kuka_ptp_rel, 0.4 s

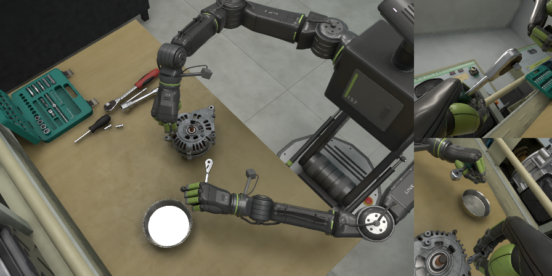R joints 89 65 -77 83 101 -66 -23, 547 -355 920, 2 0 -100, 78 63 1, 1, tips 15 38 124, 24 56 126, 6 52 125, -10 43 56, -22 42 51. L joints 70 6 -86 61 99 20 -29, 663 -166 905, 63 -63 -46, -30 35 -89, 0, tips 24 -67 106, 21 -45 62, 6 -40 64, -10 -39 62, -18 -34 50. Torso joints 298. Camera 855 181 1968, -30 -37 -88, -76 65 -1

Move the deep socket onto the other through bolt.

R: PTP_REL {A1 -1.09, A2 1.54, A3 0.32, A4 -1.53, A5 -0.47, A6 0.59, A7 -0.46}
R: GRIP(0.0)
L: PTP_REL {A1 0.00, A2 0.03, A3 0.00, A4 0.02, A5 -0.03, A6 0.01, A7 0.05}
